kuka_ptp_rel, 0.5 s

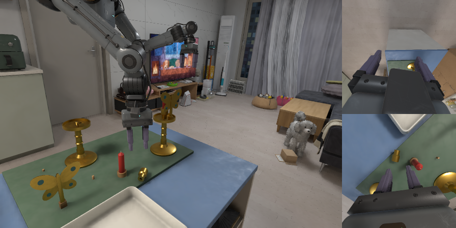R joints 5 77 -42 82 -48 -15 -21, 307 -618 123, 5 -14 -99, -96 -26 -1, 39. L joints 33 -13 -28 80 35 -115 36, 536 -19 332, -2 -17 -98, 61 -78 12, 94. Torso joints 723. Base. Camera 379 -1208 456, 6 94 -34, 100 -4 5

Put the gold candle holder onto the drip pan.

R: PTP_REL {A1 7.41, A2 -13.27, A3 0.95, A4 -17.11, A5 -3.63, A6 -10.67, A7 11.21}
